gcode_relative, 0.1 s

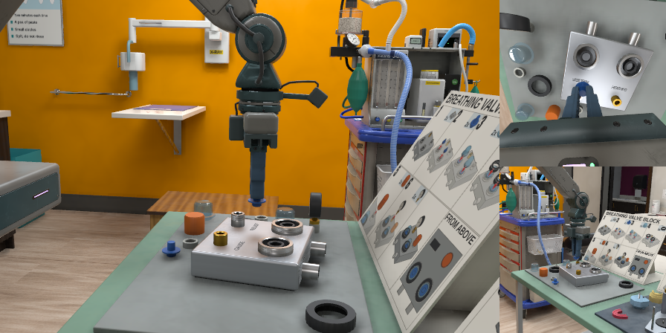R 595 -1 111, 0 0 -100, 13 -99 0, 10. Base. Camera 642 -716 290, -8 98 -20, 100 9 3

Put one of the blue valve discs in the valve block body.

G91 G1 X7.1 Y-19.8 Z0.9 A-0.1 B-0.2 C0.4 S0.0
